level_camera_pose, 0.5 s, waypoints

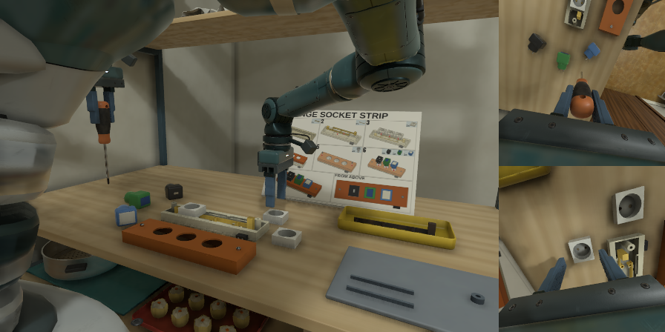R 67 223 701, 0 100 0, -45 0 -89, 62. L -352 36 730, 1 100 0, -40 0 -92, 33. Base. Camera 281, 0 20 98, 100 -1 0
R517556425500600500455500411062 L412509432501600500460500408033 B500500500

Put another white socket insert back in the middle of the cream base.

R516565425500600500455500411062 L412509432501600500460500408000
